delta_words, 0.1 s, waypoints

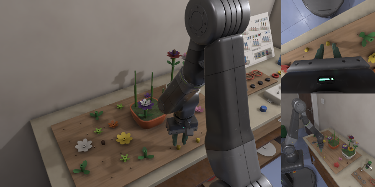R 154 734 647, 0 100 0, -98 0 -19, 28. Base. Camera 794, 0 60 80, 100 0 0

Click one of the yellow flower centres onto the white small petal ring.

R right 1 down 16 away 1 tipaway 0 B500500500
